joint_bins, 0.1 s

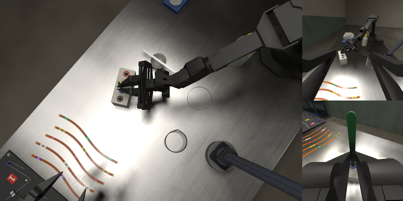R joints 64 32 88 98 -20 94, 398 65 98, 65 56 -51, 66 -75 0, 6. L joints -17 -29 137 77 94 70, 275 328 289, 14 -97 -19, -99 -14 -1, 66. Camera 195 135 886, 13 -13 -98, -74 -68 0

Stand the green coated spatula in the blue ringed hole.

128 129 129 121 129 136 0 128 128 128 128 128 128 255
